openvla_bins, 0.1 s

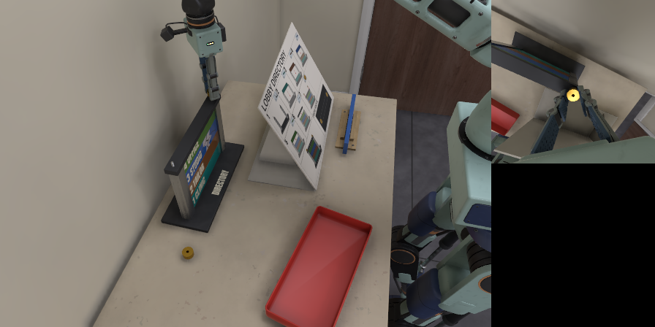R -89 -196 1004, 6 69 72, -41 -64 65, 25. Base. Camera 812, -7 -69 -72

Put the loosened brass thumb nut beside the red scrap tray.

128 128 128 125 97 96 0 128 128 128
